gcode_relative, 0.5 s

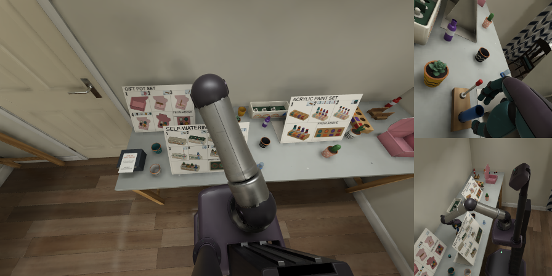R 537 9 912, 0 0 -100, -49 -87 0, 38, tips 15 21 124, 24 73 125, 6 73 125, -10 40 66, -21 39 60. Base. Camera 13 150 1589, 54 -4 -84, -6 -100 0

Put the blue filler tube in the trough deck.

G91 G1 X-0.1 Y-0.1 Z-6.8 A0.0 B0.0 C0.0 S34.9
M100 (thumb) -0.1 3.1 0.0
M100 (index) 0.0 -2.6 0.0
M100 (middle) 0.0 -2.5 0.0
